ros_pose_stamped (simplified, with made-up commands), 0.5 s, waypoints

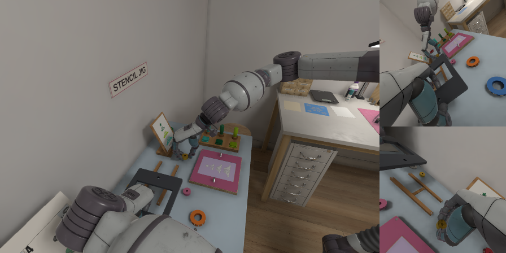R 810 -214 39, -1 0 -100, 100 5 -1, 20, tips 21 36 153, 34 77 154, 9 75 154. L 884 128 83, 14 -4 -99, 15 99 -1, 25, tips 24 -27 134, 25 -89 135, 9 -56 78. Base. Camera 693 402 625, 13 -81 -57, -99 -16 1
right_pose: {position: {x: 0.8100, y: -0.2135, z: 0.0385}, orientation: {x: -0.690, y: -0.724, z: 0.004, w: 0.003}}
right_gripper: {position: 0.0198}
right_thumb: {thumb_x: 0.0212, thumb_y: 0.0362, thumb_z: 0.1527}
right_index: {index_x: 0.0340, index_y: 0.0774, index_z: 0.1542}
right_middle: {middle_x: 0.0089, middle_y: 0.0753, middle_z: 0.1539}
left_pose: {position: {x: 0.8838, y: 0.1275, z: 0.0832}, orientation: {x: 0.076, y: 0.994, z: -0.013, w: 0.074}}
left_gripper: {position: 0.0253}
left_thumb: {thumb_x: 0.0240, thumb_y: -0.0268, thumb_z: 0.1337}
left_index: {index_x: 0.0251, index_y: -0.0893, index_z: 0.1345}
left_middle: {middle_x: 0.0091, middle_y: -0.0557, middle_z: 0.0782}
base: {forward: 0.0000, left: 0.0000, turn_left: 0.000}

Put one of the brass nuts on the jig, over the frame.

right_pose: {position: {x: 0.8100, y: -0.2139, z: 0.0897}, orientation: {x: -0.690, y: -0.724, z: 0.004, w: 0.003}}
right_gripper: {position: 0.0040}
right_thumb: {thumb_x: 0.0254, thumb_y: 0.0710, thumb_z: 0.1394}
right_index: {index_x: 0.0306, index_y: 0.0597, index_z: 0.1473}
right_middle: {middle_x: 0.0072, middle_y: 0.0591, middle_z: 0.1458}
left_pose: {position: {x: 0.8831, y: 0.1276, z: 0.1081}, orientation: {x: 0.076, y: 0.994, z: -0.016, w: 0.073}}
left_gripper: {position: 0.0098}
left_thumb: {thumb_x: 0.0258, thumb_y: -0.0485, thumb_z: 0.1259}
left_index: {index_x: 0.0285, index_y: -0.0683, index_z: 0.1265}
left_middle: {middle_x: 0.0091, middle_y: -0.0558, middle_z: 0.0781}
base: {forward: -0.0001, left: -0.0001, turn_left: 0.000}
